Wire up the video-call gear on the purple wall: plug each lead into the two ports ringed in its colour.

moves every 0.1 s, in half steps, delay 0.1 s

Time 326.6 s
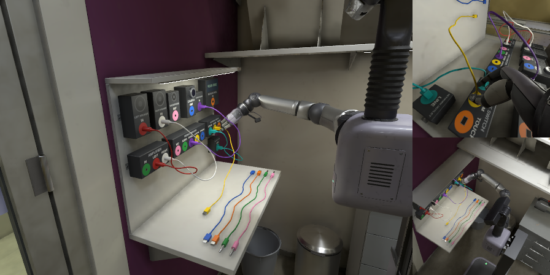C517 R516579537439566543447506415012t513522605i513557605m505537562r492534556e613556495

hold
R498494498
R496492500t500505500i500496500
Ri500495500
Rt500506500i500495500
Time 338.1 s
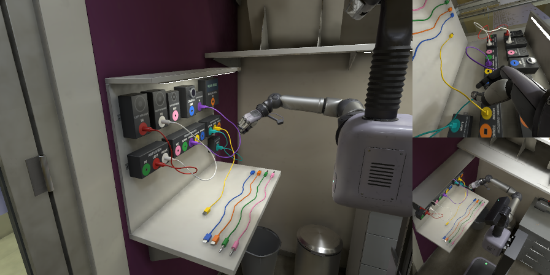C517 R538579517452584524427477436004t513528604i513551605m505537562r492534555e637552489

R552524434450524496500t500498500
R548526432450522496500
R544532429450522498500
R540536425450520500500
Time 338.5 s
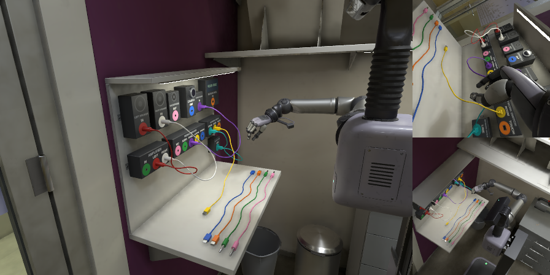C517 R546583507456589508419464453007t513525604i513553606m506537563r492534556e647548484

R533544419450520500500
R521550414450518500500
R506560410448516498500
R488566409448516498500
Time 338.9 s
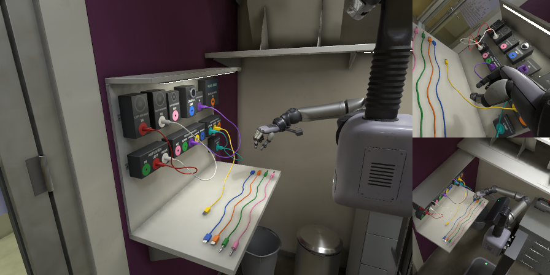C517 R551590494456589489415454473008t513525604i513553606m506537563r492534556e654547478

R469574411448514496500
R453578412448514494500
R441582417449514490500
R430582422451516486500
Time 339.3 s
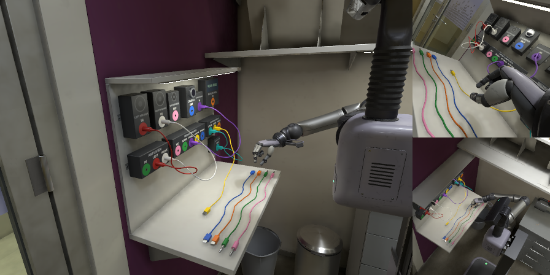C517 R547601480456584468413451492008t513525604i513553606m506537563r492534556e653549479

R420576431453516482500
R411568442456518478500t500497500i500504500
R399556455458518474500
R393546465458520472500t500497500
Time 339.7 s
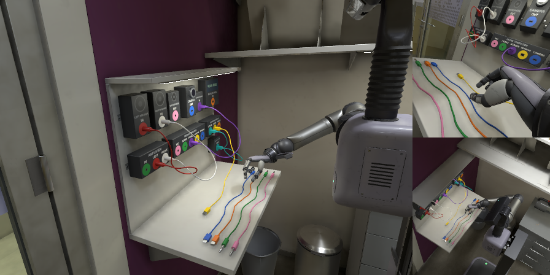C517 R535612470460577451409460512010t512524604i513555606m506537563r492534556e641555487

R386534474460522473500
R383528478462524473500
R381524478464526473500
R384524476466526473500
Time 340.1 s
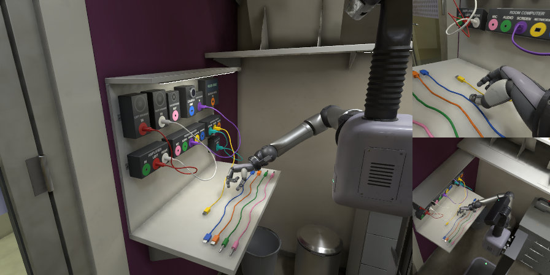C517 R518618465465571439407478529013t512522604i513557606m506537563r492534556e623558494

R394530471470524475500
R409534466476520478500
R438526471483514485500
hold
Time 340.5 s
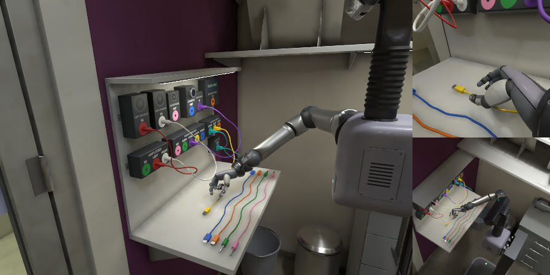C517 R502623461466565432409496542013t512522604i513557606m506537563r492534556e603559495

hold
hold
hold
hold
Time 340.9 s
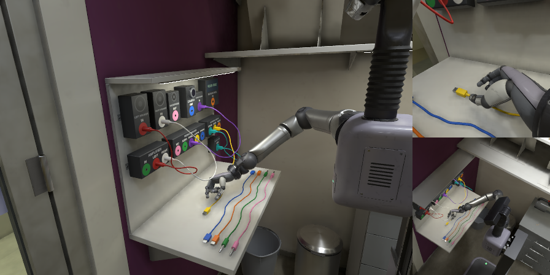C517 R499624459466564431410500544013t512522604i513557606m506537563r492534556e598559495

R490508475500502500500
R480516456500504500500
R477526446
R478530452500504500500
R485534465
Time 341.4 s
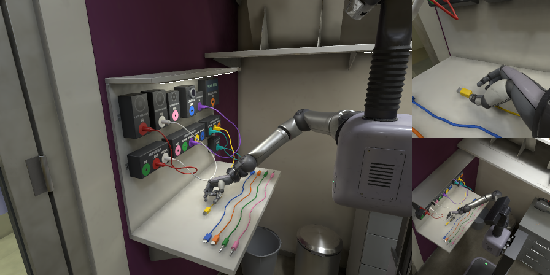C517 R497626454465564432411500545013t512522604i513557606m506537563r492534556e594564493

R490534477
R495526488
hold
R498506496
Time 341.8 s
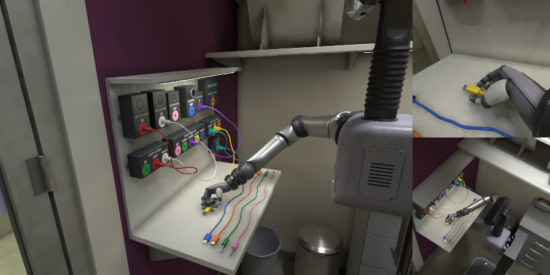C517 R495631450465564432411500546013t512522604i513557606m506537563r492534556e593568492

hold
hold
Rt499504500i500495500
hold
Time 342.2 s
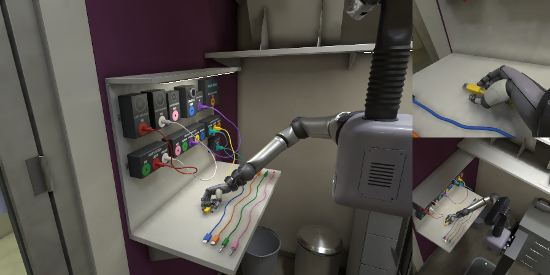C517 R495631450464564432411500546013t513522604i513557606m506537563r492534556e593568492

Rt499505500i500494500
Rt499504500i500493499
Rt499504500i500493499
Rt499504500i500493500
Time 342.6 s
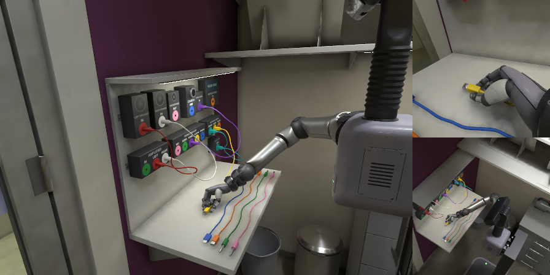C517 R495631450464564432411500546006t514526605i513552606m506537563r492534556e593569492

Ri501495499m500500499r500500499
Rt500510497i502489496m500500498r500500498
Rt501515495i503484494m500500497r500500497
hold
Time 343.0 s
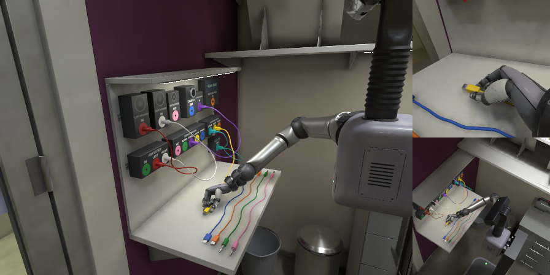C517 R495631450464564432411500546004t514526605i513549606m506537561r492534555e593569492

R500500498m500500497r500500498
R500494498m500500497r500500498
R500484498
R500470498t499513497i501487496m500500497r500500498
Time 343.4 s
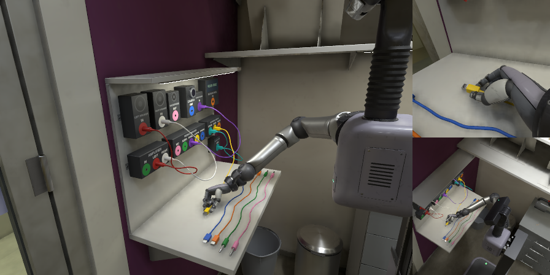C517 R495631450465564432411500546004t514527605i514549606m506537558r492534552e592568492

R500458498t500509498i501490497r500500498
R500464498t500508498i501491497m500500498
Rr500501499
hold
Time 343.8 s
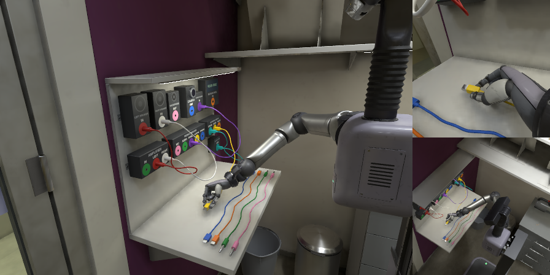C517 R495626450464564432411500546004t513526605i514549606m506537555r492534550e593564493

Ri501492498m500500501
hold
hold
R502482500500506498500
